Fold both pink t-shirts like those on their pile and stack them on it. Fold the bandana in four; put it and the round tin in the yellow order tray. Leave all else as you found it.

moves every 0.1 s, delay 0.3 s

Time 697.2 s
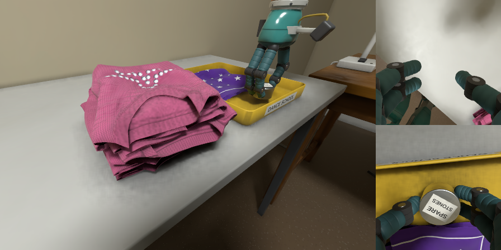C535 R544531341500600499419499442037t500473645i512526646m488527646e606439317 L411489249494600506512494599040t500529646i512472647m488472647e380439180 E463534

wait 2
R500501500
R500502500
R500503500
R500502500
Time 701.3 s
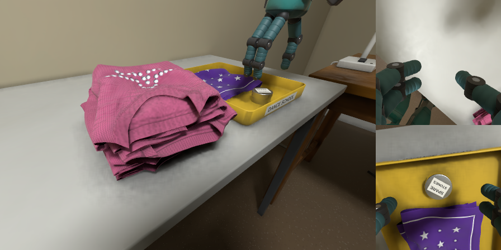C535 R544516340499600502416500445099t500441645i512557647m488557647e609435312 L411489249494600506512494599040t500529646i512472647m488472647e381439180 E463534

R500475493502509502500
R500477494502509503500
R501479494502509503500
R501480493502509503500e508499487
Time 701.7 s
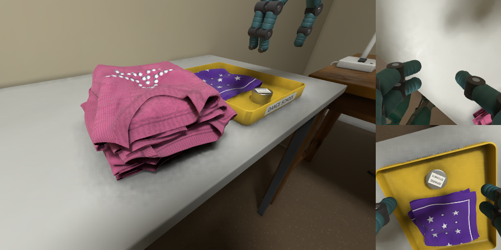C535 R544504338496600506411499455099t500441645i512557647m488558647e613431305 L411489249494600506512494599040t500529646i512472647m488472647e380439180 E463534

R500482493502509503500
R500486494502508503500
R500489495501507502500
R500491496501505502500
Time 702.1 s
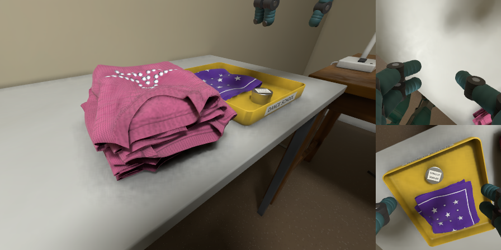C535 R545495335492599511405496468099t500441645i512557647m488558647e616429299 L411489249494600506512494599040t500529646i512472647m488472647e381439180 E463534

R500494497501504501500
hold
hold
hold
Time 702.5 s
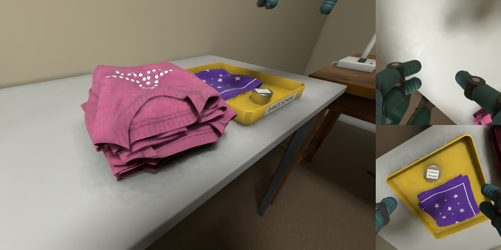C535 R545490333490599514403493477099t500441645i512557647m488558647e618429295 L411490249495600506512494599040t500529646i512472647m488472647e381439180 E463534

hold
hold
hold
hold
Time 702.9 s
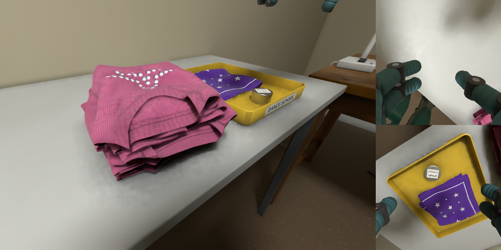C535 R545490333490598514403493478099t500441645i512557647m488558647e619429294 L411489249494600506512494599040t500529646i512472647m488472647e381439180 E463534

hold
hold
hold
hold
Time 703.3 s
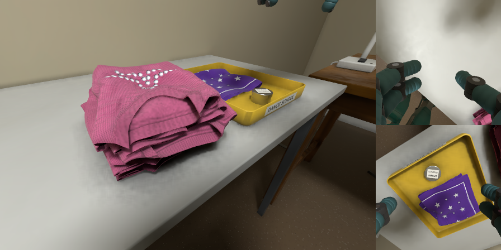C535 R545490333490598514403493478099t500441645i512557647m488558647e619429294 L411489249494600506512494599040t500529646i512472647m488472647e381439180 E463534

done
